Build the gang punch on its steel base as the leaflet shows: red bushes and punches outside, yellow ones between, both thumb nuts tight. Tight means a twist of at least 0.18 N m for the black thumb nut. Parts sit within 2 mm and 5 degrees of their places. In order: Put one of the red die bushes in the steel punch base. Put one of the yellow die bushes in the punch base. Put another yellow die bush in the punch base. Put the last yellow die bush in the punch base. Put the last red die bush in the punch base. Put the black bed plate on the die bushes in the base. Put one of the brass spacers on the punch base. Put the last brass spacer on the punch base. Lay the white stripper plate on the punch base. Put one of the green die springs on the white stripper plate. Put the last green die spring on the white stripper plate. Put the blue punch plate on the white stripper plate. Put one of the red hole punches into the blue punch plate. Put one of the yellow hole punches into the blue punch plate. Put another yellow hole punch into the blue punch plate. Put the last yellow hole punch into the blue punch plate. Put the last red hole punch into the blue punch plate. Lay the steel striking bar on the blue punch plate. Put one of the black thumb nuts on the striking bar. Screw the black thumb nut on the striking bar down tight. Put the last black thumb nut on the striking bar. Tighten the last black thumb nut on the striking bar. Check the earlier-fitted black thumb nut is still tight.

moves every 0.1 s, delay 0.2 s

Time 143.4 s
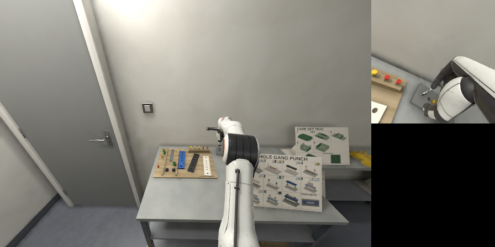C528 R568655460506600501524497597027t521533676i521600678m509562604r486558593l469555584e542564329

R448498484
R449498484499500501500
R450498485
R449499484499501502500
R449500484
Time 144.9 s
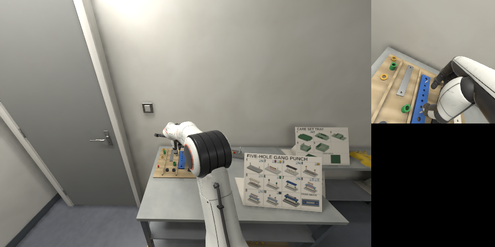C528 R484654436502600501527498596027t521533676i521600678m509562605r486557594l470555584e513551312

R450503485
R451505485
R453509486500500501500
R466523489
R482535493499500501500
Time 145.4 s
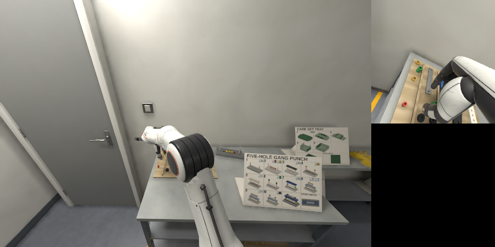C528 R456656428502600500527499596027t521533676i521600678m509562605r486557594l470555584e503554312

R493535497
R499527499
R501514499
hold
hold
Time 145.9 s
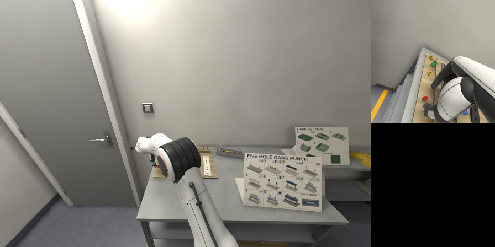C528 R448672426501600499527500596027t521533676i521600678m509562605r486557594l470555584e496560316

hold
hold
hold
R503499500
hold
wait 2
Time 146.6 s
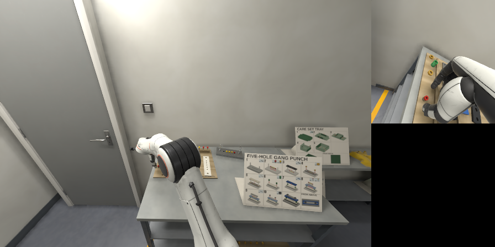C528 R448673426501600500527500596027t521533676i521600678m509562605r486557594l470555584e496561317

R502505500t500505500i500496500
R502510499501500501500t500510500i500490500
R502512499t500507500i500492500
R502509499t500503499i500497499m499500499r500500498l501500499
R502508500t500501500i500499500m499500501r500501500l501500500
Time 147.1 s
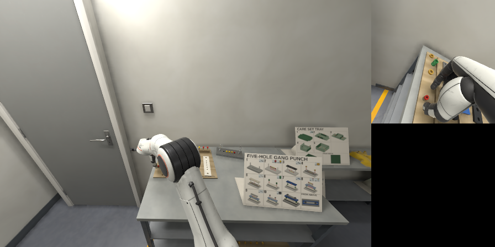C528 R448675426500600500527500596020t521538677i521595678m509562605r486557594l470555584e496561317

R501506500t500503500i500497500r500500501
R501504499r500500501l500500501
R501503499t500501500i500499500
Rt500504499i500496499m500500497r500500497l500501498
Rt500499500i499500500m500499500r500500499l501500500
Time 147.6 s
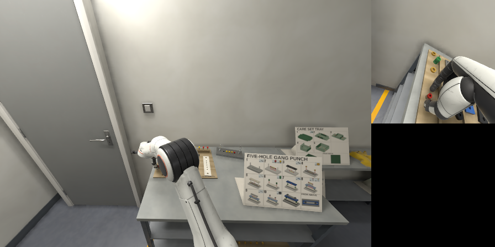C528 R448680426500600500527500596011t521544676i522589678m509562605r486557594l470555584e495563318

R501499499t500503499i500497499m500500499r500500499l500500499
Rt500504499i501496499m500500495r500500496l500500496
Rm499500495l501501496
Rt500502500m499500495r500500496l501501496
Rt500497502i500504502m499500505r500500505l500499505
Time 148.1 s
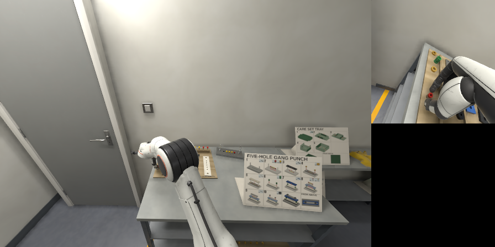C528 R448680426500600500527500596005t522547675i523586677m509562602r486557591l470556582e495563319

Rt500500502i500501502
Rt500502501m500500505
Rt500506500i500495500
Rt499506500i499495500m501500501
Rt500502500i500494500
